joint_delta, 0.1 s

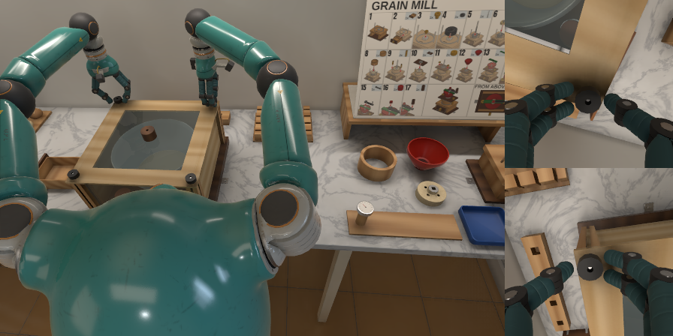R joints 108 29 -74 51 99 -98 -123, 575 -51 1069, -1 0 -100, -98 20 1, 31, tips 0 -25 146, 12 24 147, -12 23 147. L joints 106 50 -85 49 -75 95 122, 609 268 1067, 0 0 -100, -17 98 0, 31, tips 0 25 146, 12 -24 147, -12 -23 146. Torso joints 479. Base. Camera -261 -201 1667, 66 4 -75, -2 -100 -6

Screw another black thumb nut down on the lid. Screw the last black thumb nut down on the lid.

R503504503511494500228489t500506500i500494500m500495500 L510504487505511496781489t500494500i500506500m500505500 T499 B500500500
